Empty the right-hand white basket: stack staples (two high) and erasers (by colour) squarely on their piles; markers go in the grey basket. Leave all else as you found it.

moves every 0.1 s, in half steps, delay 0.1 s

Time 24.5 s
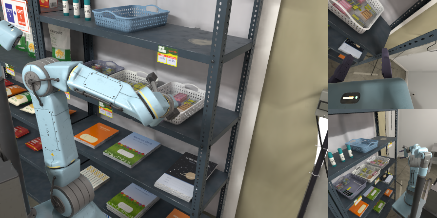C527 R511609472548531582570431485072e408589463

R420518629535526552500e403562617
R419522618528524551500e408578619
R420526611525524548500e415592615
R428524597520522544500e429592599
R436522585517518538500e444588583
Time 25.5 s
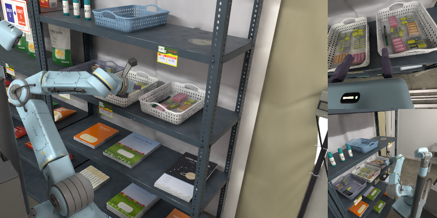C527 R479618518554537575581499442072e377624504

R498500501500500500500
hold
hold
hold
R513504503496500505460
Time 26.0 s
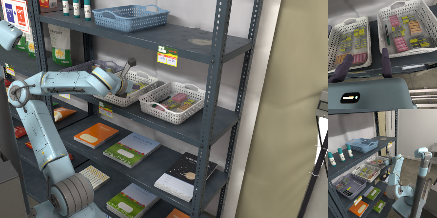C527 R479618518554537575581500442072e377624504

R527512509491500509460
R544522516487502514460
R556530521482504518460
R571538533475506522500e573484532
R576544544468508521500e581496544
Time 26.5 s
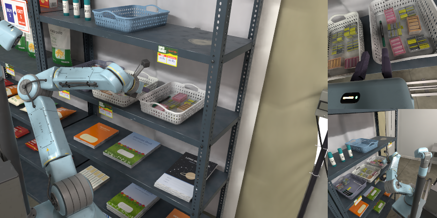C527 R491625523550555567579502439018e390619508

R572550557464508521500e579508549
R559550562464506521500e576514547
R540544560462502526500e572506531
R526536554458498533500e574492514
R511524539463494533500e568482501
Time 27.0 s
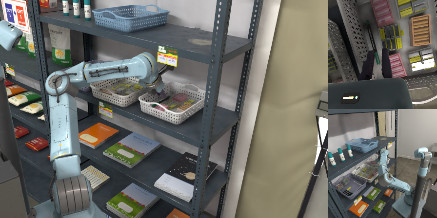C527 R505637539534585539577498437019e411620518

R504520529467492528500e558480495
R498514519475494522500
R499510512483496515500
R498506505491498509500
R499504503496498505500
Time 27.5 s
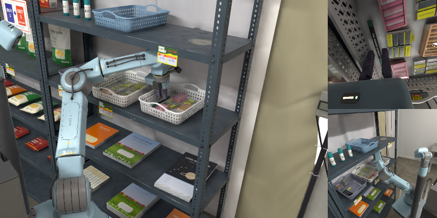C527 R506641544516596521580500440019e422617517

hold
hold
hold
R501502502
R499504503
R497508504
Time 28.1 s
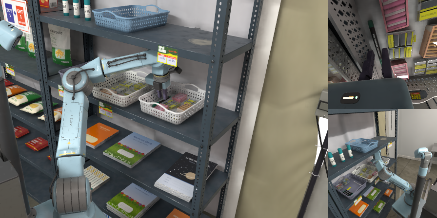C527 R506641544515597521581500441019e422617517

R496510502
R498512501
R498512501
R500512500
R500512500
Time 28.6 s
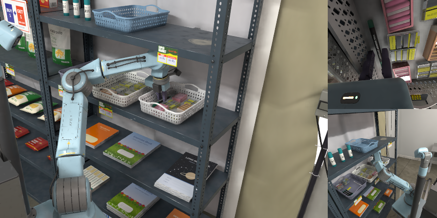C527 R505644544515597521581500441018e421618518

R500512500
R500508500
hold
hold
R498500501500500500482
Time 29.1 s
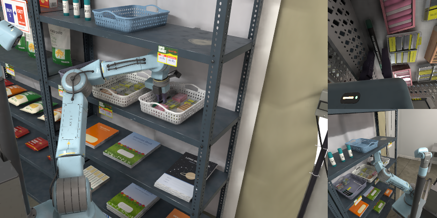C527 R505646544515597521581500441018e421619519

hold
hold
hold
hold
hold
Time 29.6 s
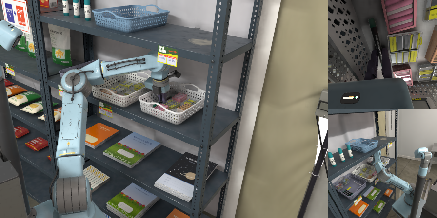C527 R505646544515597521581500441009e420619519

hold
hold
R503484501503500501500
R503468501506500504500
R509460500516500514500
R513460504526498525500
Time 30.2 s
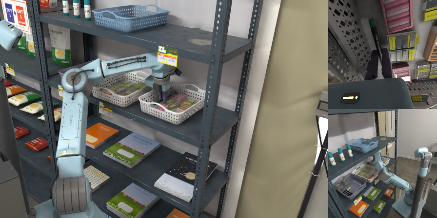C527 R505642545513596524581504441009e424615515

R519460506536498535500
R513460512543498545500
R498454519543498550500
R476446528539496550500
R440448542534496544500
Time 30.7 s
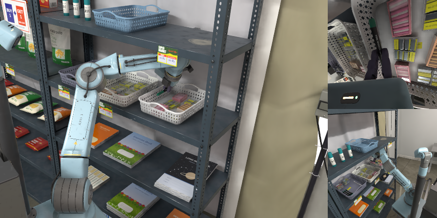C527 R507630548478580555570552452009e441605502

R413458554525496536500
R390470561517496525500
R386480558511498517500
R382488556505498511500
R383494557501498506500
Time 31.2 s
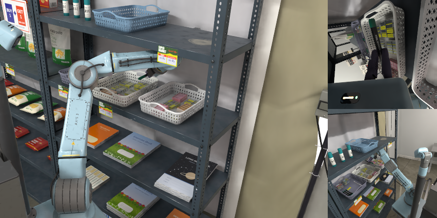C527 R481621562458561567555576465009e424605503

R382502556
R382506556497498499500
R383510553495498494500
R386514554491498491500
R389524550486500485500
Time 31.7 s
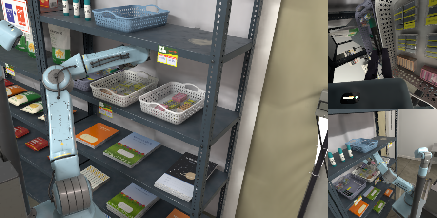C527 R449622577458564564556574464009e400616510

R398534546480500479500
R406544541476500470500
R423552535469500462500
R440554528466502455500
R457550522465502453500
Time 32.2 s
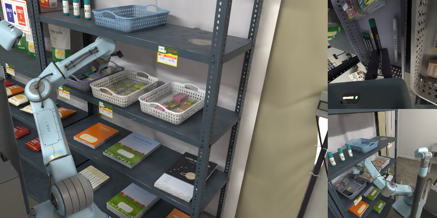C527 R424633588478586547573546449009e384632516

R470542520468502456500
R480534517474502462500
R488524511479502472500
R492516506486502480500
R496510505492502488500
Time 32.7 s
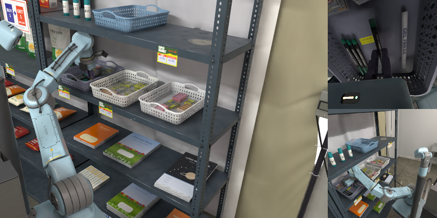C527 R418642593511597524581505441009e383639520

R497504504497500495500
hold
R500500500
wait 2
R500502500
R499508498498502501500
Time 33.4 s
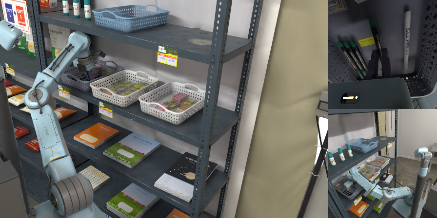C527 R417643593515596522581500441009e382640520

R499510498
R500512500
R500512500499500498512
R498508501
hold
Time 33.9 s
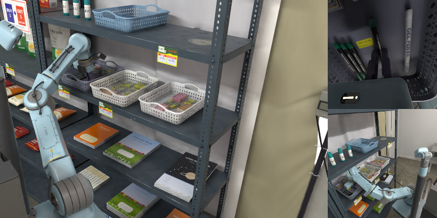C527 R417646593516597520580499440012e381641520

R500502500
hold
hold
hold
hold
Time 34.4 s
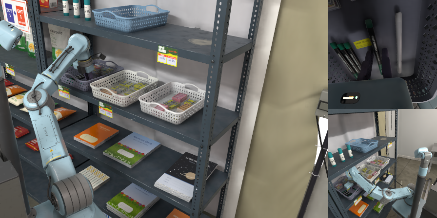C527 R417646593516597520580500440021e381641520

hold
hold
hold
R504486498
R507470496
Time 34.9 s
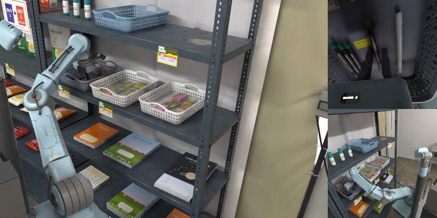C527 R417646593516597520580499440021e382641520

R512466501504500498500
R518472509509500495500
R534474518519500493500
R554468526528500488500
R575460529537500484500
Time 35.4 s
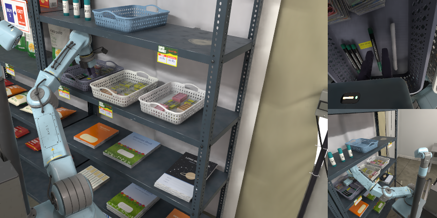C527 R423638595520593530580502440021e386640522

R593454524544500480500e507526519
R606454504542500481500
R613458485537502484530
R619466464530502489500
R618476449521502494500
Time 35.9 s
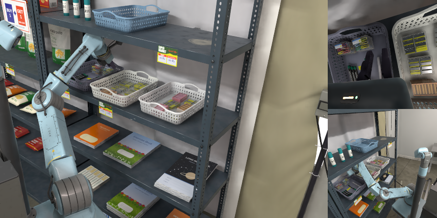C527 R450626597533573559581511442028e389644526

R616484436514504497500
R611490432509504500500e539472502
R608496427504504503500e546466499
R607502423e551458494
R602506419497504504500
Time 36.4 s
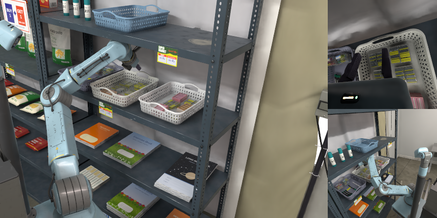C527 R481623579535567565579516441051e401635526

R600510415494504505500
R598514411490504507500
R595516409488504508500
R587522406482504509500
R582528402475504508500e573462476
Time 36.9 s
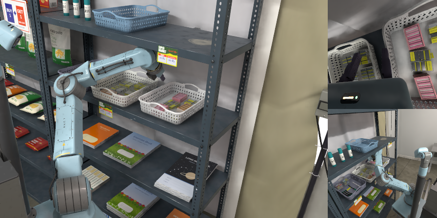C527 R508627555533574559576516437051e418621520

R577532400469502509500e576468477
R572536403465500511500e576472477
R559534414468500512500
R549532430471500510500
R537524450477500507500
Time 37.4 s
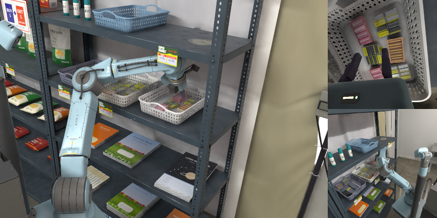C527 R526636530526590536575505434051e437614514

R527516466483500506500
R515510481
R506506490496500502500
hold
hold
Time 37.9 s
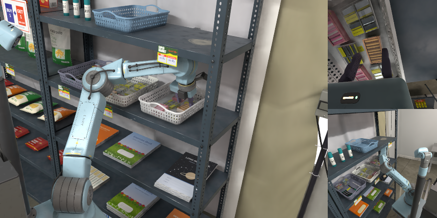C527 R532639523522594526575501434051e442614513

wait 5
R501502502
R503506501499500498500
R503510501
R500512500
R500512500
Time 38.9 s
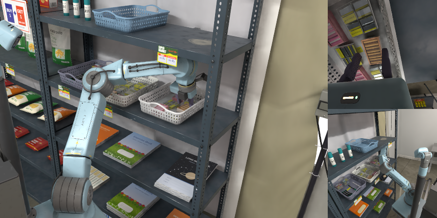C527 R532641523523594525575500434051e442615514

R500512500
R500512500
R500510500
R500510500
R500510500
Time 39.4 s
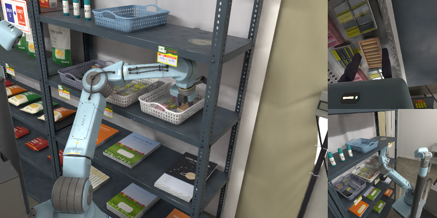C527 R532644523523594525575500434051e441616516

hold
hold
R500500500500500500460
R500500500500500500460
R500500500500500500460
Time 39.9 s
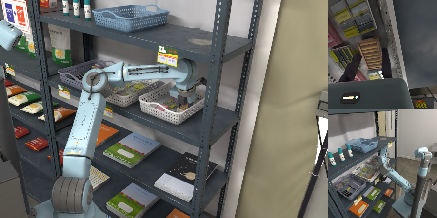C527 R532645523523594525575500434044e441616516

R500500500500500500460
R500500500500500500490
R500500500500500500490
R500500500500500500490
hold
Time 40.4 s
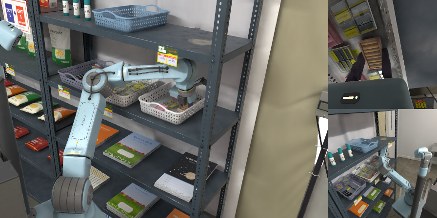C527 R532645523523594525575500434039e441616516

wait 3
R499484503501498502500
R496468509505498502500
R484458531514494506500
R473458557525488510500
R463460577536482513500
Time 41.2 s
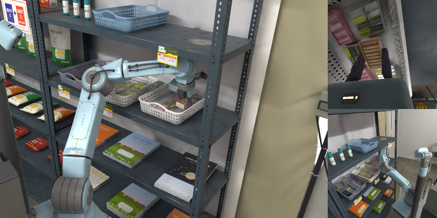C527 R529637530517592536578510438039e442612511

R453460592545478513500
R444456592547474509500
R436452585547472503500
R427448573546468497500
R419450562542466490500
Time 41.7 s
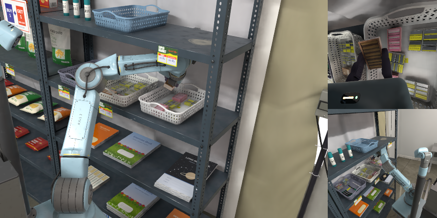C527 R513625553498570571589534469039e435607506

R410456548539464480500
R403470538533464472500
R400484529526464467500
R399496522520464465500
R397508514513460464500
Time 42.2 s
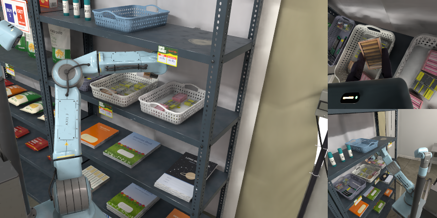C527 R487618563486549586599512509039e416601496

R398516507505458461500
R404526502495456464500
R407536498485452470500
R419542495473452473500e492490475
R427544490463452476500
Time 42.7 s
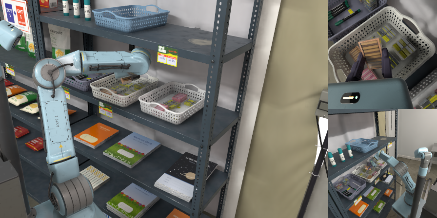C527 R461626563469562572585485550039e407597485

R438548489456456475500
R451548487454460476500
R463538490457466477500
R473524491464474478500
R481514494473482482500
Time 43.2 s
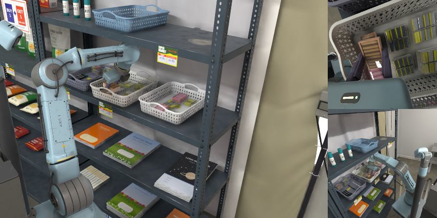C527 R448636560467589530560495580039e408598487

R487508497480488488500
R495504498487492493500
R496500497494496496500
R499500498
R500500500
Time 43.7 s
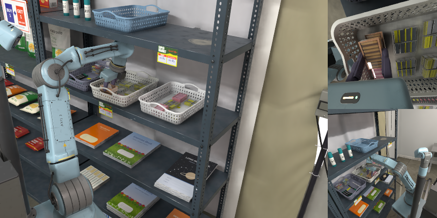C527 R446637559472594519554499584039e408598489

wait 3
R499502503
R498504505
R498504510
R497504511
R496506509
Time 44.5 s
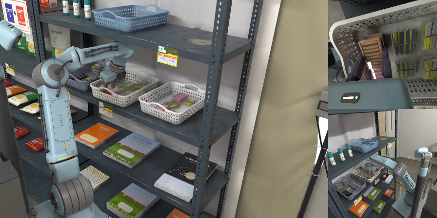C527 R446638561472594519554499584039e407599490

R496508506
R499508503
R500508500498502501510
hold
R500502500500500500500
